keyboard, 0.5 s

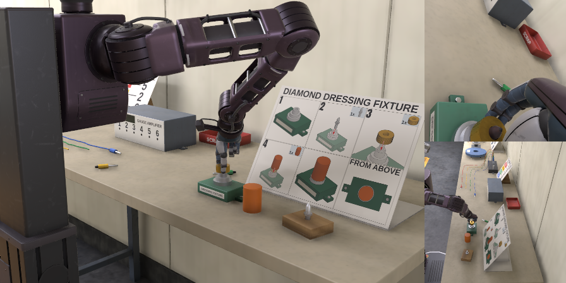R 29 396 1268, 0 100 -1, -7 1 100, 29, tips 14 19 104, 20 60 106, 6 61 105, -8 36 47, -18 35 42. Base. Camera 1322, 0 25 97, 100 0 0

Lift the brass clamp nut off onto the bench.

> q7 x15
